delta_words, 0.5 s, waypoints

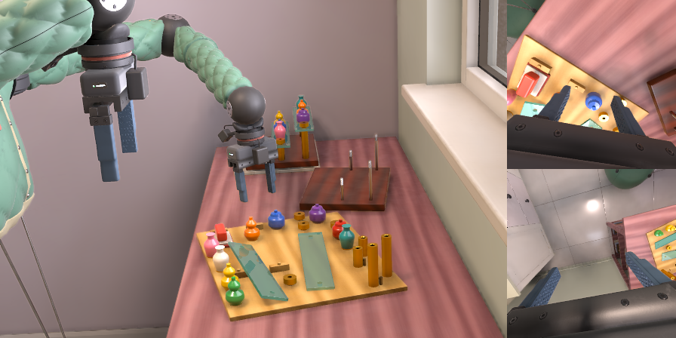R -194 282 944, 0 100 0, 4 0 100, 110. L -34 611 1680, 6 100 -4, 83 -2 56, 69. Base. Camera 1463, -2 31 95, 100 7 0

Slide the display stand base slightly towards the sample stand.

R left 1 down 1 L right 85 up 11 away 93 tipnear 2 ccw 20 tipright 3 open 17 B500500500
